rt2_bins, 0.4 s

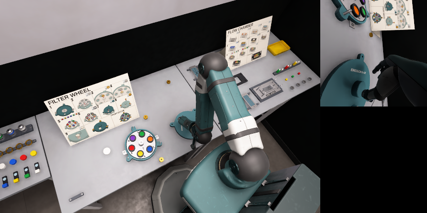R 359 -151 922, 12 -55 -83, 98 22 0, 37, tips 15 11 124, 15 82 125, 6 44 74. Base. Camera 178 338 1943, 31 -37 -88, -65 -75 9

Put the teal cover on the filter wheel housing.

0 120 112 124 125 126 119 159 128 128 128 128 128 128 128 128 128 128 128 128
